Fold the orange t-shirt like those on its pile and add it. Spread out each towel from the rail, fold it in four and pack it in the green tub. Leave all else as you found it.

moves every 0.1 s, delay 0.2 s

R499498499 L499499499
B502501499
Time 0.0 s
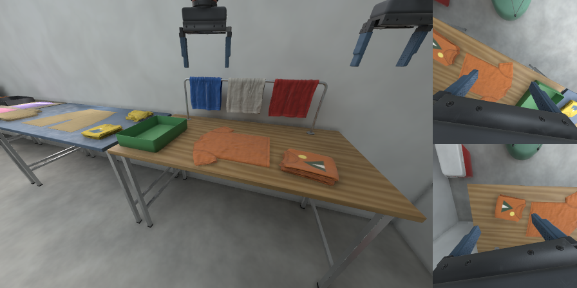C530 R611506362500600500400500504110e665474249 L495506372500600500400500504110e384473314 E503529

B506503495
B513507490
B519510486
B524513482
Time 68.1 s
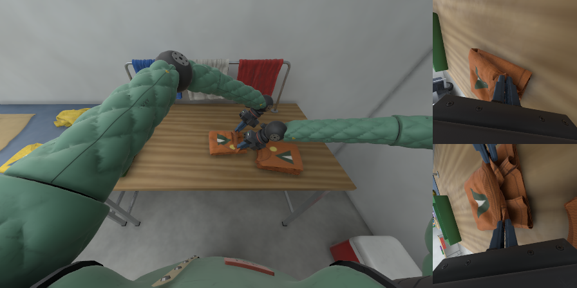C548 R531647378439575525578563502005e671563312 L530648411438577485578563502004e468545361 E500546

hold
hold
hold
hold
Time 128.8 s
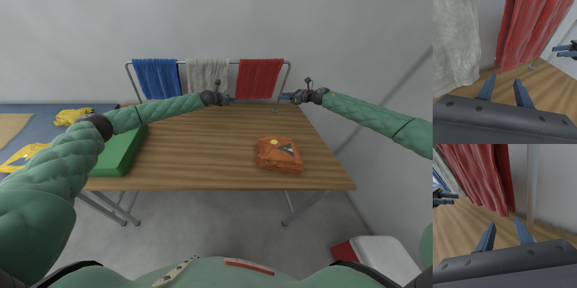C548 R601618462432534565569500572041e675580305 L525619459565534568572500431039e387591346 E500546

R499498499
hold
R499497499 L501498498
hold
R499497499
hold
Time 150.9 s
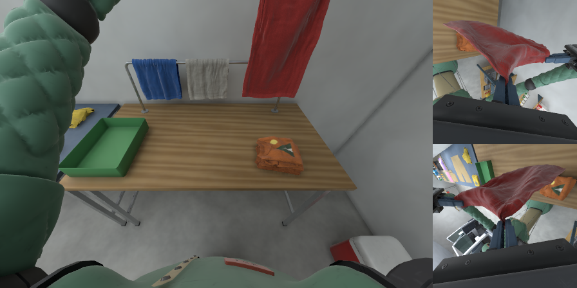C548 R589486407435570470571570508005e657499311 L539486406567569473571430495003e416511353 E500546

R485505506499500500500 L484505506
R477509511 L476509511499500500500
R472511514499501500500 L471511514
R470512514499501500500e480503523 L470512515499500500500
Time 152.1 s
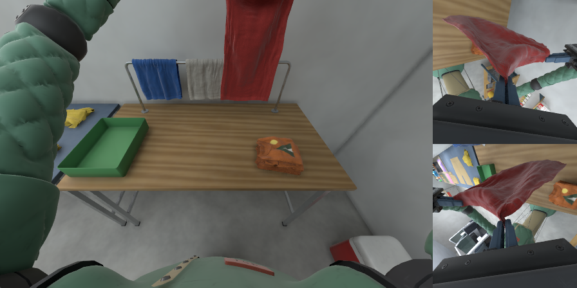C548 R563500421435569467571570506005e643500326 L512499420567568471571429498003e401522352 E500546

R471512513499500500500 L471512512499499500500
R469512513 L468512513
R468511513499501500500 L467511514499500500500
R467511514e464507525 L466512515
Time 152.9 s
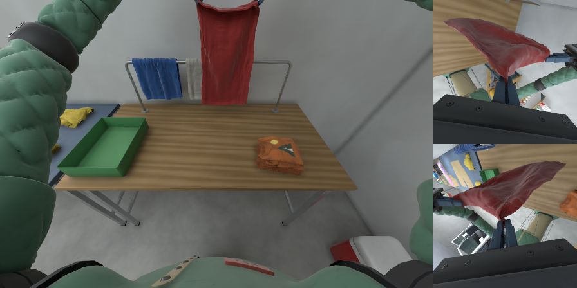C548 R536511434435568466571570504005e624502339 L485511433567567469571429500003e392529350 E500546

R468512513e458514524 L468512513
R469513513e457515523 L470512513
R472512512499501501500e458515522 L472513512
R476513510 L476514510499500500500
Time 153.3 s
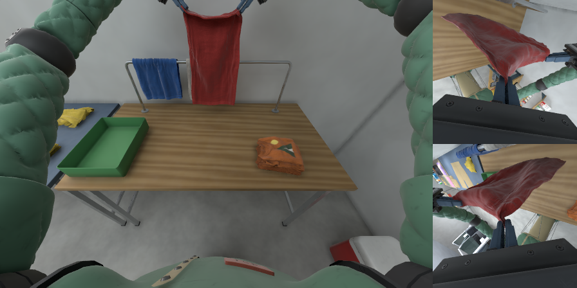C548 R521518441435568465571570503005e611505346 L470517440567567468571429500003e389531349 E500546

R480515509 L479515509
R485515507500500500500 L484515507499500501500
R489515505 L488514505
R492516504 L491516504
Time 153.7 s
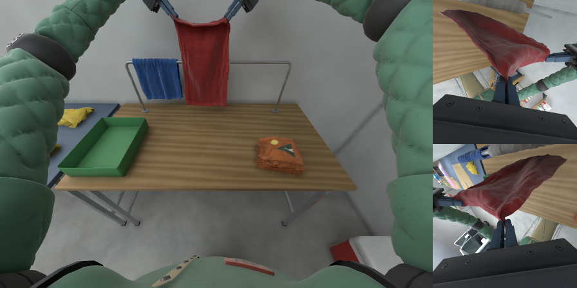C548 R510524447435567465571570502005e601508351 L458524445568566467570429501003e388534349 E500546

R494517503 L493518503
R495519503 L494519503
R496520502 L495519502
R498521500 L498519500
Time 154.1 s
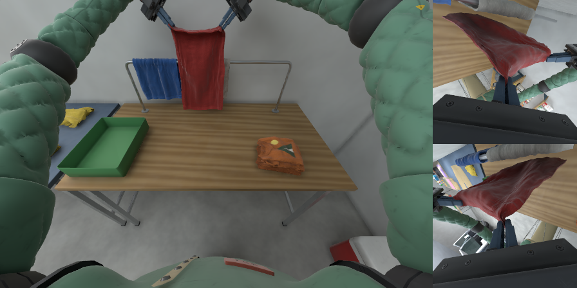C548 R506532449435567464571570502005e597512354 L453532448567567467571429501003e387537349 E500546

R500521497 L500521497
R502520490 L501521490
R502519485 L501519485
R502511488e497510504 L501510489
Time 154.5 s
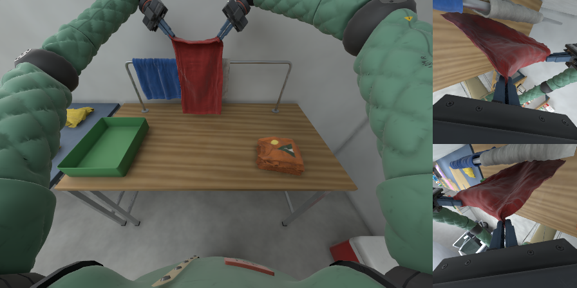C548 R504542450435567464571570502005e598517355 L451541449567567467571429501003e385542348 E500546

L501502495
hold
hold
hold
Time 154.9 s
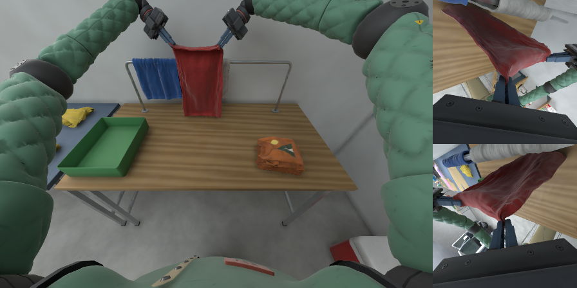C548 R504548446435567465571570502005e604518354 L451547445567567467571429501003e379547346 E500546

hold
R502498498 L502498498
R504498498 L503498498
L503498498
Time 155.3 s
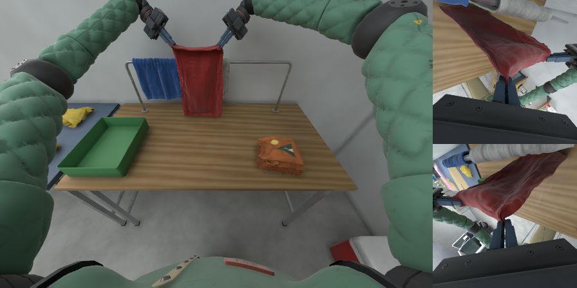C548 R504548446435567464571570502005e604518354 L451547445567567467571429501003e379547346 E500546

hold
hold
hold
hold
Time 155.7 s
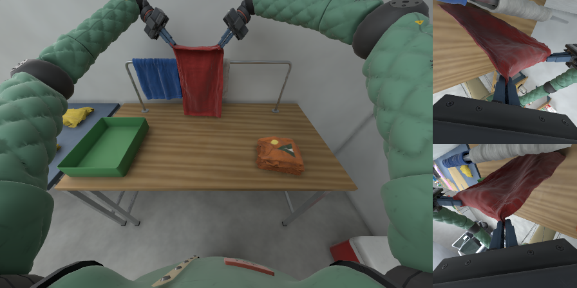C548 R505548446435567465571570502005e604518354 L452547445567567467571429501003e379547346 E500546

hold
R502508487 L502509487e499508500
R502519477 L502520477e486515493
R502524473 L500524473e483522491
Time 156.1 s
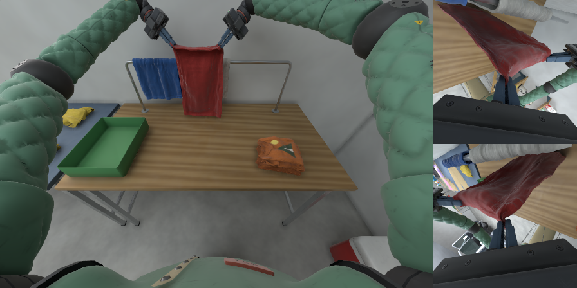C548 R505548446435567464571570502005e604518354 L452547445567567467571429501003e379547346 E500546

R501524475 L500523474e486522492
R502527474 L501527474
R502528473499500500500 L502528473
R502526472 L502527472
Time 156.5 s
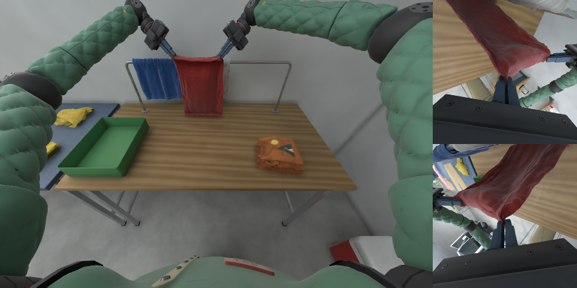C548 R505558436435567465571570502005e615520351 L452557435567567468571430501003e368554339 E500546

R502528470e513513497 L500527469
R502528469 L500527469
R502529467 L501529467
R502530468 L501530467
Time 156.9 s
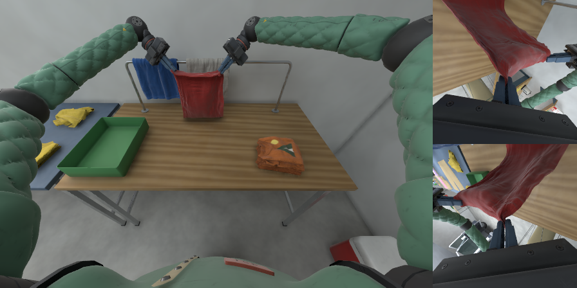C548 R505571424435567464571570502005e625524347 L452570423567567467571430501003e358562331 E500546

R502530468 L501530467
R502529468 L501529468
R502529467e509512497 L501528468
R502528468e508511497 L501528468
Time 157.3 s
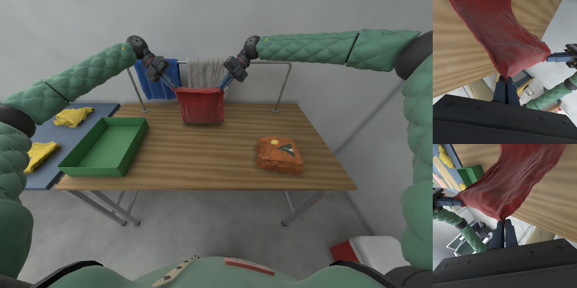C548 R506584411435567464571570502005e634529344 L453584410567567467571429501003e348570322 E500546

R502528468 L501529468
R501529468 L501529469e489510485
R501527470 L501527470e490511485
R502529470 L500528470e491513485
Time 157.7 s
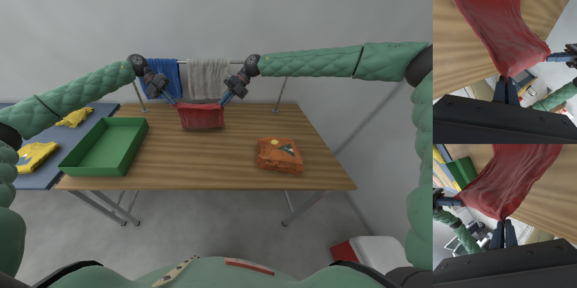C548 R506598397435567464571570502005e641533341 L453597396567567467571430501003e341575313 E500546

R502529469 L501530469e492512486
R502530469 L501529469
R502529470 L501528470
R501528471 L501528471
